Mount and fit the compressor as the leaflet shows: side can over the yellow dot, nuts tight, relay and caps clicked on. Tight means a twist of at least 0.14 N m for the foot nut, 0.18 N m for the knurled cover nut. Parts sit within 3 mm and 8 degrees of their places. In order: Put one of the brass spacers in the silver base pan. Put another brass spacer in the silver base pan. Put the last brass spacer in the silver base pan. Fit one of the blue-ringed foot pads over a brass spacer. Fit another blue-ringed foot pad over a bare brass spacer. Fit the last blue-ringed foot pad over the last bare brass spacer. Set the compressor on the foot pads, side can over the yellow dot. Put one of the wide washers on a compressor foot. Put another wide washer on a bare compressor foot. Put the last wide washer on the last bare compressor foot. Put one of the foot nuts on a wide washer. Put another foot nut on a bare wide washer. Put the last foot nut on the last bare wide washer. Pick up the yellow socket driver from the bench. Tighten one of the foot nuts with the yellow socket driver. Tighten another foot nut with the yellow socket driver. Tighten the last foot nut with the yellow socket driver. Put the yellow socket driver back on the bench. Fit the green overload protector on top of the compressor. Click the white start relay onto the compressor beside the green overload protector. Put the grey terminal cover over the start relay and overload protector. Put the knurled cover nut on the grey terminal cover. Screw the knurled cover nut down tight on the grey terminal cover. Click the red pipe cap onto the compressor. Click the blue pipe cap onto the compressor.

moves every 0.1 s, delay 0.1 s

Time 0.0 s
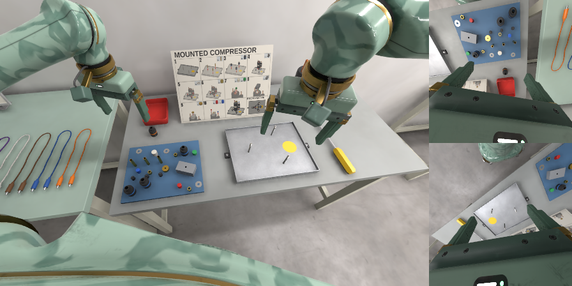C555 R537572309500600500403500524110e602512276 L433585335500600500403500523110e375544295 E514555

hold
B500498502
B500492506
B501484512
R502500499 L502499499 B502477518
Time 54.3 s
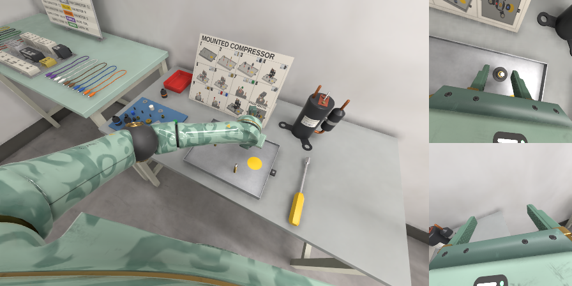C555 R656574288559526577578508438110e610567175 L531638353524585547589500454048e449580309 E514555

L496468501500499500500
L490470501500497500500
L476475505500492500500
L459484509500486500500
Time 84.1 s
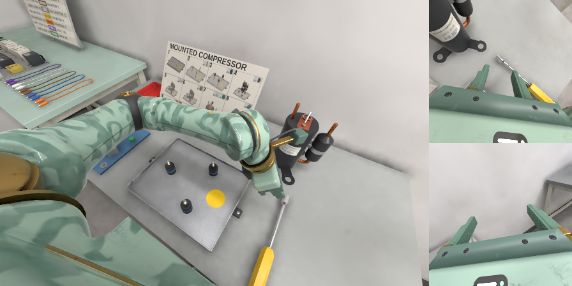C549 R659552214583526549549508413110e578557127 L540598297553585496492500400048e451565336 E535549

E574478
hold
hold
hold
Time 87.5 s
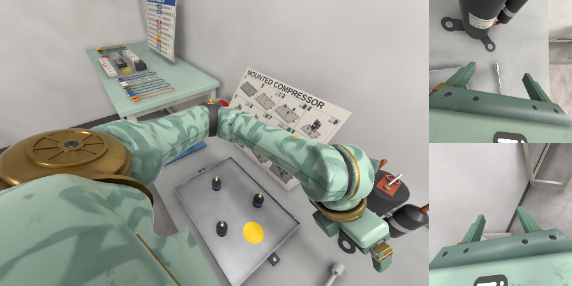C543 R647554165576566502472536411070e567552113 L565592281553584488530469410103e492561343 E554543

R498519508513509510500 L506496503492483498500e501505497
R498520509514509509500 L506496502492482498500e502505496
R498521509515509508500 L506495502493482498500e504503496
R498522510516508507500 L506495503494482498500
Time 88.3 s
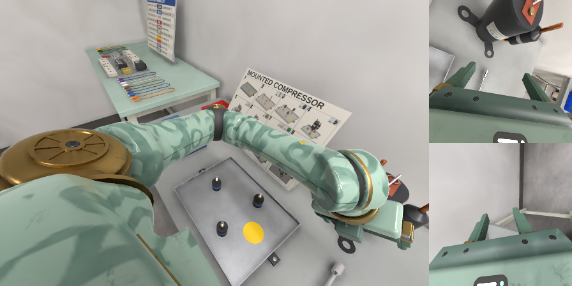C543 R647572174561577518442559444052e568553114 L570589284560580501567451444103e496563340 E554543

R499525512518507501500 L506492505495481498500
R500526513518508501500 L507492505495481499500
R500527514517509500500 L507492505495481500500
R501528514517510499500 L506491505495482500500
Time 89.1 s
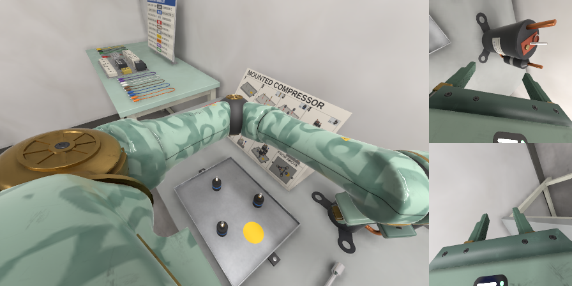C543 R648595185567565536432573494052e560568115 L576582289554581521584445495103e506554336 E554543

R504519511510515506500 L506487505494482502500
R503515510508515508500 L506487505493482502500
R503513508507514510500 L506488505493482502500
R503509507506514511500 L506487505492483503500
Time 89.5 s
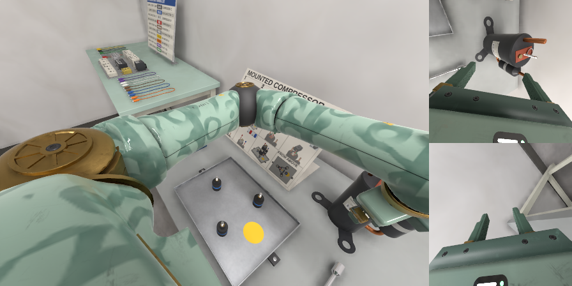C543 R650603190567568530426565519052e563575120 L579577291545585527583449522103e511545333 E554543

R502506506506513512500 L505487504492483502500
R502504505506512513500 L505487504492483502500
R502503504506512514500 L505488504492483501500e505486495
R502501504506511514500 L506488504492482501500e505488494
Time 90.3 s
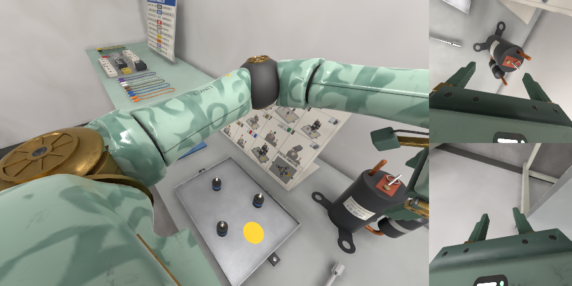C543 R652606195544587524420526554052e577572130 L584568294528593525560463571103e516531328 E554543

R500497506506509515500 L504493504494482499500
R499497507505510515500 L504493504495482499500
R498497508505511515500 L504494504495481500500
R498497510505511515500 L504495505495481500500
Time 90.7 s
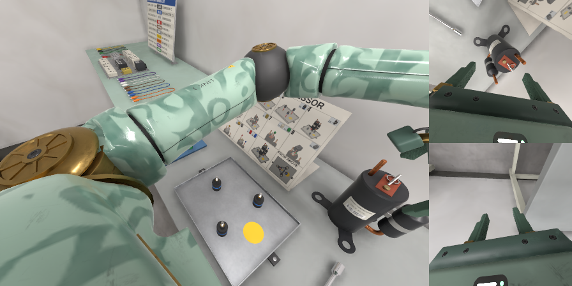C543 R652606198527593527425503566052e583571135 L586565296522595524538469587103e517526326 E554543

R498497511504511515500 L504496505495481499500
R497496513504512514500 L504496504496482499500
R496496514504512514500 L503497504496482500500
R495497515503513514500 L503498504496481500500
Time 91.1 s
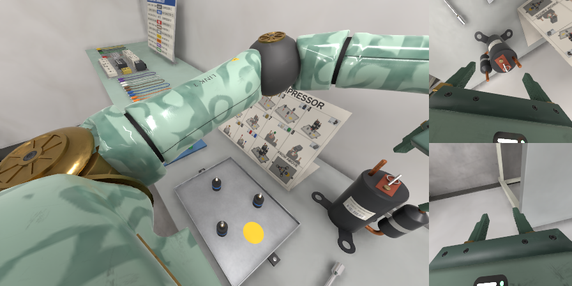C543 R652605202513595529436485576052e589570142 L588564298516596523516475595103e518522323 E554543

R494496517502513514500 L503499504495481500500
R493496520501513513500 L503499505495481500500
R492496521501514513500 L502499505496481501500
R491497522500514513500 L502501504496482501500
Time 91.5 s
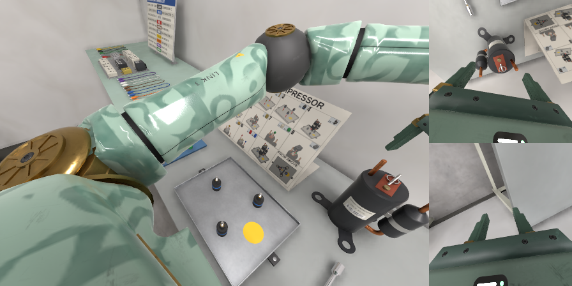C543 R649603209499595532456471585052e593568149 L589563300510598520488481598103e519519320 E554543

R490497523499514513500 L502501503496482501500
R489496524498514513500 L502501504495481501500
R488496524498514513500 L503502504495481500500
R488497525498513513500 L503503504496481500500
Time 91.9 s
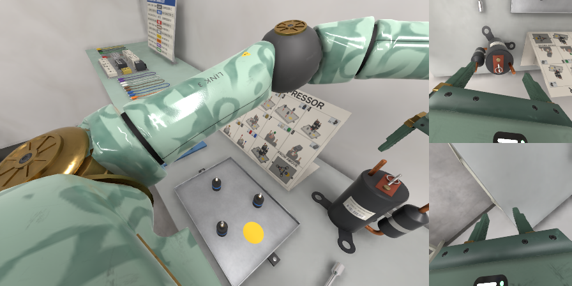C543 R645602219486594532481466592052e597566157 L590564301503599515463487592103e521517317 E554543

R487497526497513512500 L503503504496481500500
R487497526497513512500 L503503504495482500500
R486497525497513513500 L503504503495482499500
R486497525497513514500 L503505503495481499500
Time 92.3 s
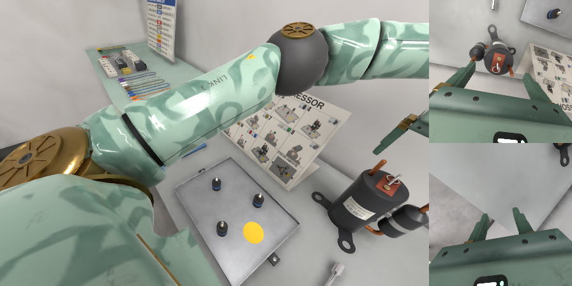C543 R639601231473591532508469595052e600565165 L592566303499600508436493577103e522518315 E554543

R486497525497513513500 L504506504496481498500
R486497525498514513500 L505509505496483498500
R486497525499514513500 L505512505496486498500
R486498525500513514500e500505516 L503509503498491499500
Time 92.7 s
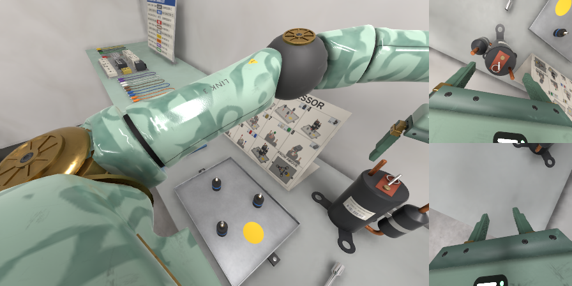C543 R633600242461585535532476592052e601563173 L594569305499600501418499558103e523519315 E554543

R486498526501513514500 L501503501
R486498526501514513500
R486497525502514513500
R486499526503514513500
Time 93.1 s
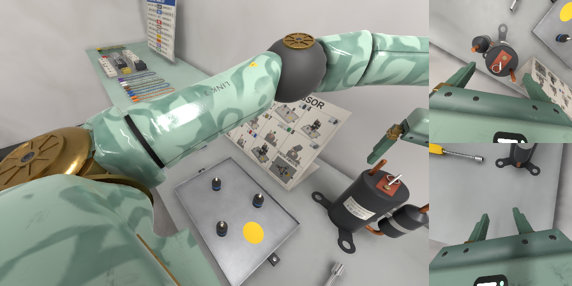C543 R628599253453576544553485583052e601565178 L594571306500600500415500553103e523521315 E554543

R486500526504514512500
R486500526504514512500
R486500524504513511500
R491500516503508507500
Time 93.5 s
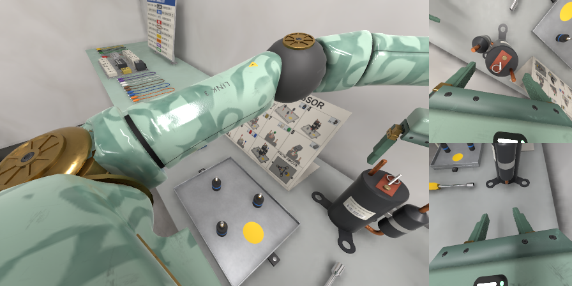C543 R622599264449564557571493570052e599569180 L594571306500600500415500553103e523521315 E554543

hold
hold
hold
hold
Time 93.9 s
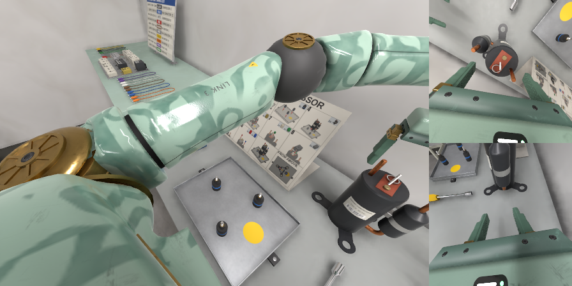C543 R621599266450561561574494567052e598571180 L594571306500600500415500553103e523521315 E554543

hold
R499499499
hold
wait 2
R493502511503506505500
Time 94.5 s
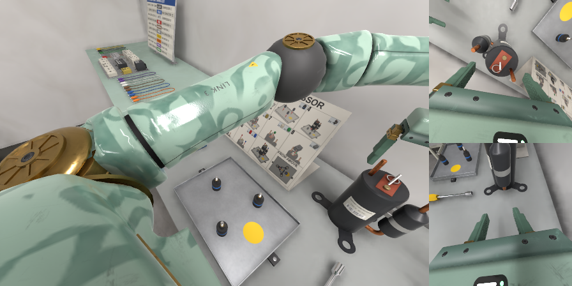C543 R621599266450561561574494567052e598571180 L594571306500600500415500553103e523521315 E554543

R486506521505512509500
R481511524505512509500
R483512519504509506500
R489508511503505504500
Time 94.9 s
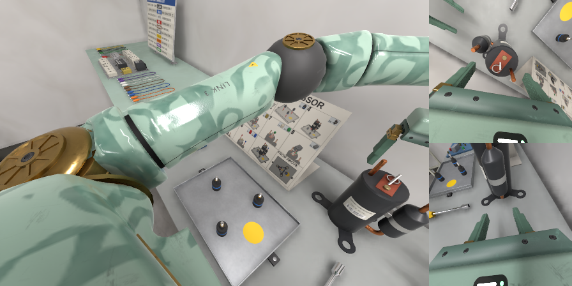C543 R615602274452552571583499556052e595577179 L594571306500600500415500553103e523521315 E554543

hold
hold
R499499500
R499500502 L499501500
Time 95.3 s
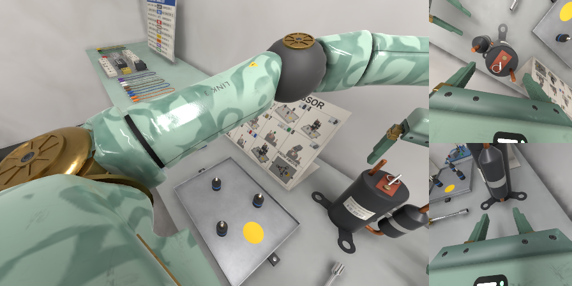C543 R614604276453550573584500554052e594580179 L594571306500600500415500553103e523521315 E554543

R496501510500498499500 L498510501500498500500
R493503518500497499500 L497521501499495500500
R491505524500496500500 L498528501
R490506524500497500500 L499529501500498500500
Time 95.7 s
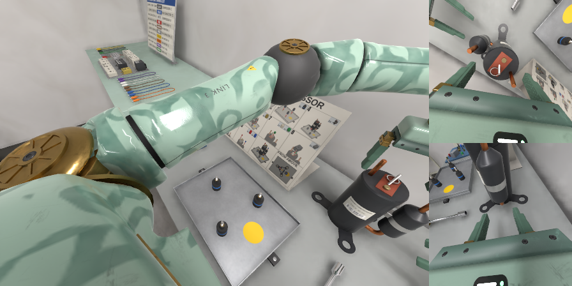C543 R612605281451550572583500556052e594580183 L594577306500600500413500550103e522523317 E554543

R488508522500498499500 L499526500
R486512520 L499523499
R487512518 L499518499
R488511515 L500512500
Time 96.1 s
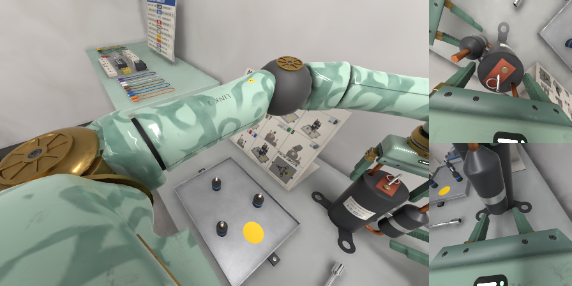C543 R607609290449550570581500559052e592581192 L594587306500600500413500549103e523529318 E554543

R491508512 L499506500
R494506508
R496502504
L500500499
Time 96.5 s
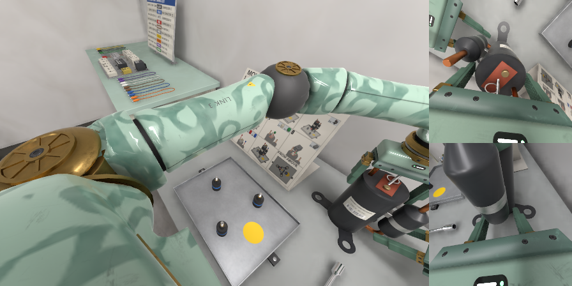C543 R604612295449550570581499559052e590582196 L594590306500600500413500549103e523531319 E554543

hold
hold
R500500500500500500481 L500500499500500500460
L500500500500500500460
L500500500500500500460
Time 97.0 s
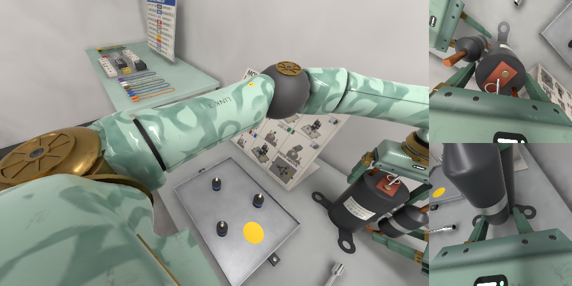C543 R603613295450550570581500558044e590582196 L594590306500600500413500549103e523531318 E554543

hold
hold
L499500500500500500460
L500500499499500500490
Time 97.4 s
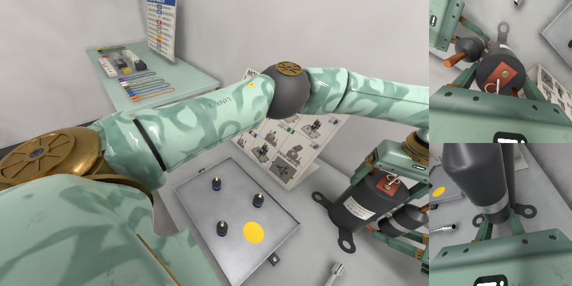C543 R603613295450550570581499559034e590582196 L594590306500600500413499549089e523531319 E554543

L500500499499500500490
L500500499500500499490
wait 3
L500500499499500500500
R500495501 L500499499
R499492501
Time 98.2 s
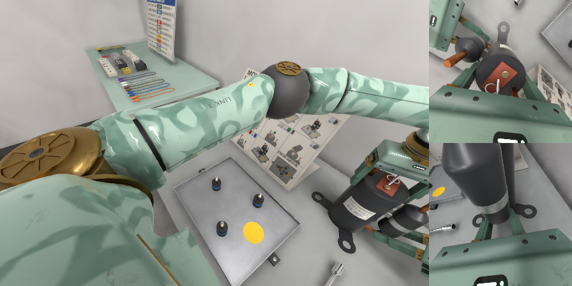C543 R603613295450550570581499559034e589582196 L594590306500600500413500549089e523531319 E554543

R499490502 L500498498
R499488503
R499488503
L500498498
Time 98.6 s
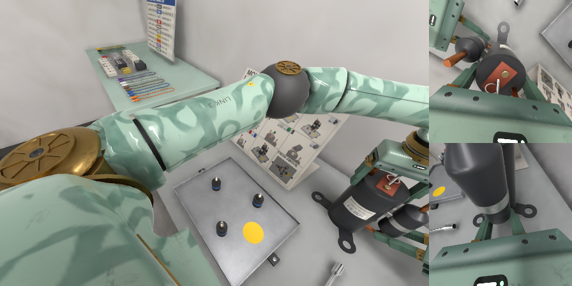C543 R603613294450551570581500559034e589582196 L593590306499600500413500549089e522531318 E554543

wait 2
L500497497
R497488504 L501495496
L501494495
R497487505 L501492495
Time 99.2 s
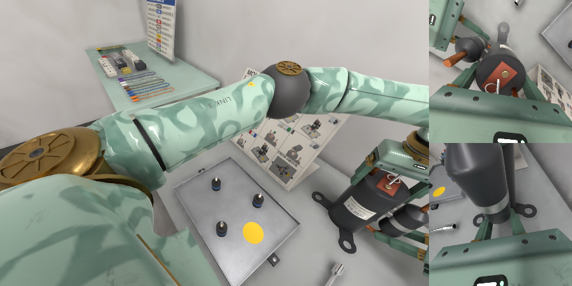C543 R603612294450551570581500558034e589582195 L594590306499600500413500548089e522531318 E554543

R496484505 L501489494
R496480505 L500485494
R495477504 L500482494
R495477504 L499481493
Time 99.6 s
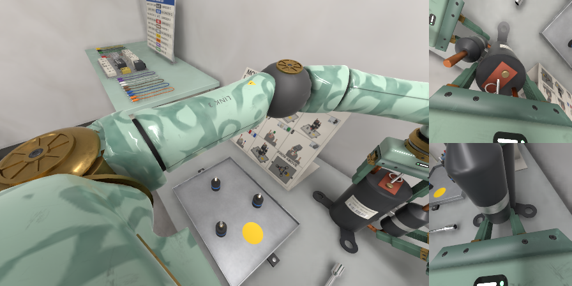C543 R603611294450551569581500558034e589581195 L594588306499600500413500548089e522530318 E554543

R495481505
L500489494
hold
hold
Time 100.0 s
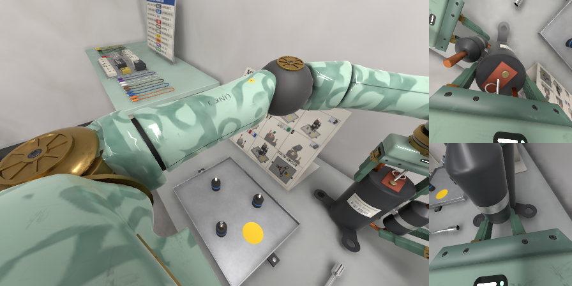C543 R603609294450551570581500558034e590581194 L594586306499600500413499549089e522529317 E554543

R495481504 L499486493
R495476505 L499481493
R495470505 L499474493
R495466505 L499471493501501499500
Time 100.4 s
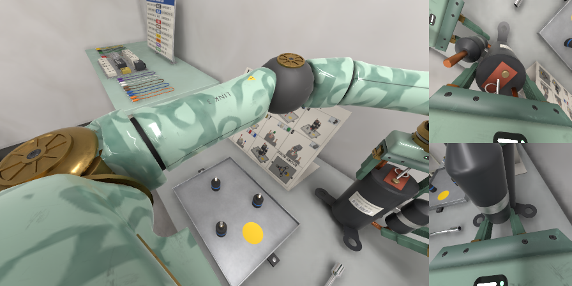C543 R603606294450551569581500558035e591580194 L594583306499600500412499548089e522528317 E554543

R495462504 L499467492
R495459504 L498464492
R494458503503500500500 L497463490500501499500
R492459500 L495464488
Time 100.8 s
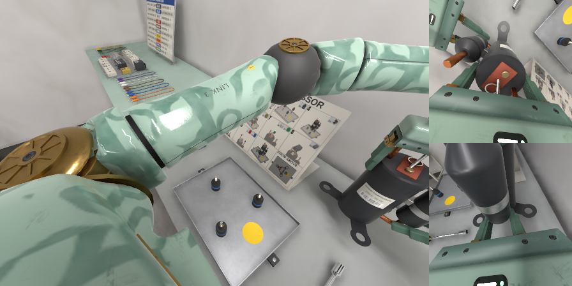C543 R603596294450551569581500559035e593577193 L594573306499600501412499548089e522522316 E554543

R488462495e505494491 L491467483
R483467490502501500500e503498486 L486472478
R480474487 L484480475
R480480487 L484486475
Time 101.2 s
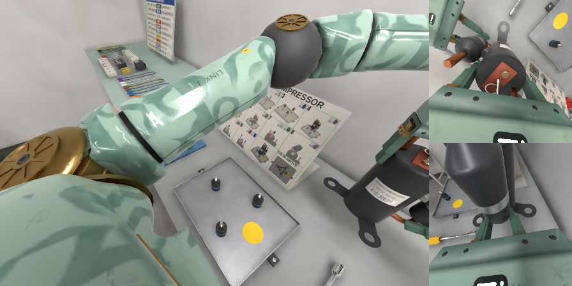C543 R599587290451551570581499558034e595575188 L590564302500600502412499548089e519516317 E554543

R483485490 L487490478
R486486494 L490491482
R489486498 L493492487
L496492490
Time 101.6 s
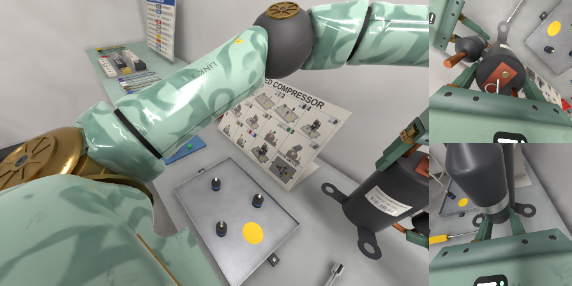C543 R595586284451551570582498558035e595576180 L586563296500600502412499548089e517513319 E554543

hold
hold
B499501500
B495506500
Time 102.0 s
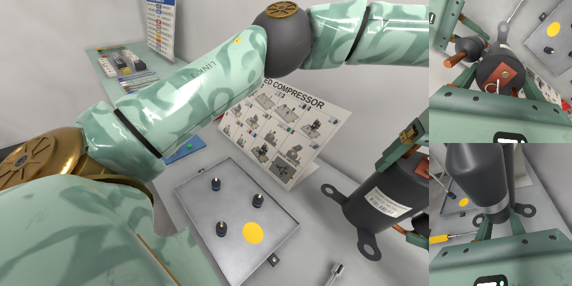C543 R595586284451551570582499558035e595576180 L585563296500600501412499548089e517513319 E554543

B489513500
B482520499
B477527499
B472533499
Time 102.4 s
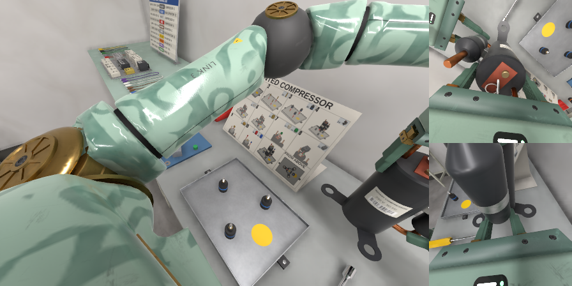C543 R595586284451551570582499558035e596576179 L585563296500600501412499548089e518513319 E554543

B468537499
B464540500
B461543500
B460545500
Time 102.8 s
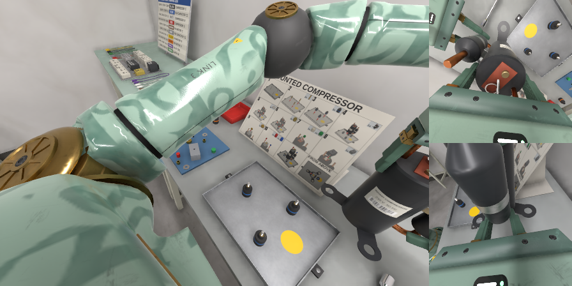C543 R595586284451551570582499558035e598576179 L585563296500600501412499548089e519513319 E554543

B460546499
B460545499
B461543500
B464540500
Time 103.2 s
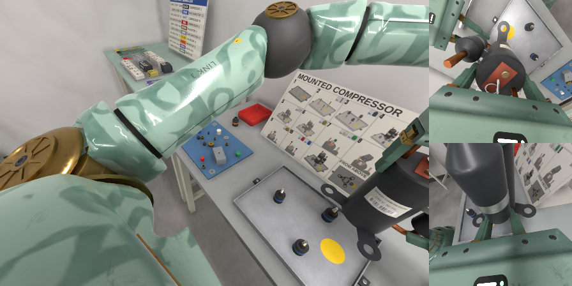C543 R595586284451551570582499558035e595576179 L585563296500600501412499548089e517513319 E554543

B468537499
B472532499
B477526500
B483520500
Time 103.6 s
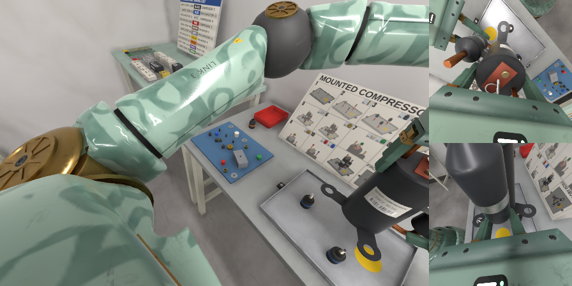C543 R595586284451551570582499558035e597576179 L585563296500600501412500548089e519513319 E554543

B489513500
B494506500
hold
hold
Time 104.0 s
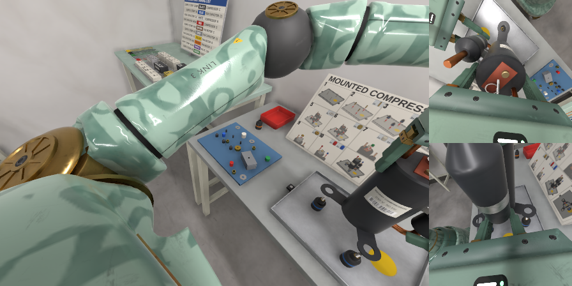C543 R595586284451551570582499558035e595576180 L585563296500600502412499548089e517513319 E554543

hold
hold
R497498498500500500500 L497498498500500500500 E499500
E486499
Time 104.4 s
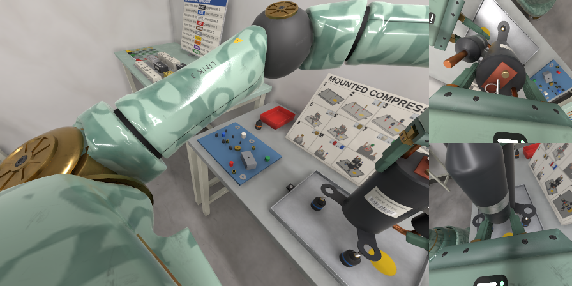C543 R595586284451551570582499558035e595576180 L585563296500600501412500548089e517513319 E554543

E459498
E425495
E392493
R497490500 E368492
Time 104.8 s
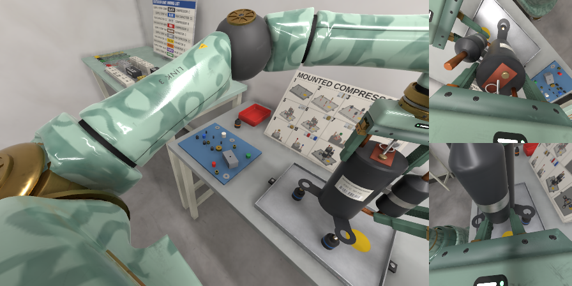C543 R583588301439552560569499572035e602577198 L571566312500600501405500530089e499514323 E543543

E356491
L499488496 E358491
E374492
E403494
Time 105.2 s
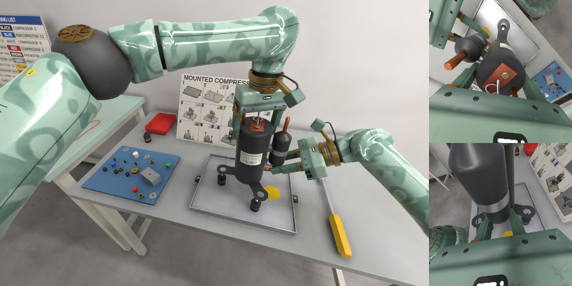C541 R528589338416552515518499598035e602578263 L513567340500600501404500472089e447515309 E509540

E439496
R498490498501500501500
hold
hold
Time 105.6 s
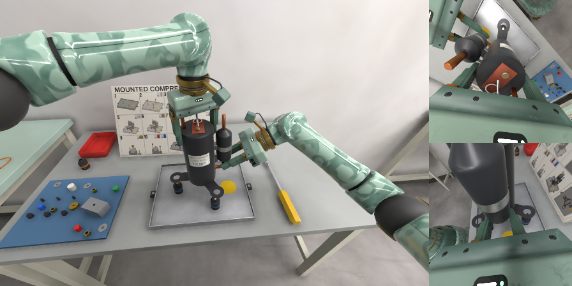C540 R498589342415552492491499600035e589578290 L483567341500600501415500447089e427515293 E494539

hold
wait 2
R494484497502500503500 L506484493501502502500
R490479496502501506500 L509482491502503503500
R490481496502501506500 L509485491502504503500
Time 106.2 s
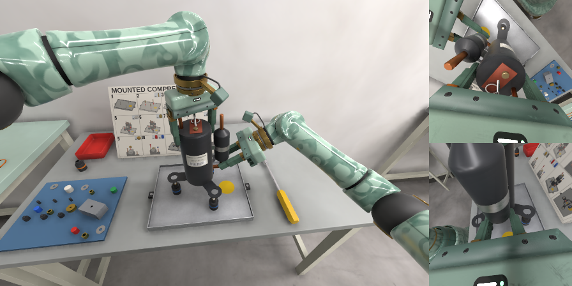C540 R497588342414551493490498599035e588578290 L482565340497600502415499447089e427515292 E494539

R492488497502501505500 L508492493502504501500
hold
L506494495
hold
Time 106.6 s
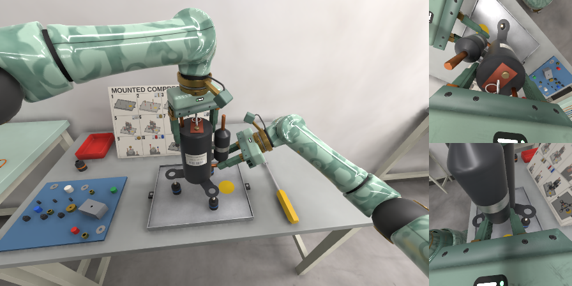C540 R496588342412548495492496600035e589580289 L482565340494600505414497449089e428513292 E494539

hold
R496490498 L509495494
R497494499 L511499495
R497497498 L511502495
